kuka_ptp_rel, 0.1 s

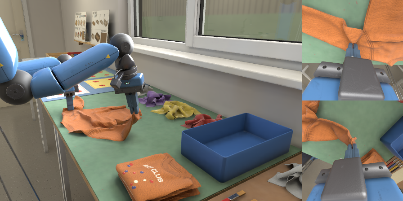R joints 9 9 106 1 -105 -57, 513 -276 915, 18 -1 -98, 74 -65 14, 4. L joints -6 -5 102 0 -97 -5, 405 184 802, 0 0 -100, -18 -98 0, 4. Torso joints 723. Base. Camera 140 -965 1209, 51 80 -32, 84 -54 0

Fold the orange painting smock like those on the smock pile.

R: PTP_REL {A1 1.05, A2 0.14, A3 -1.25, A4 0.17, A5 0.42, A6 0.31}
R: GRIP(1.5)
L: GRIP(1.7)
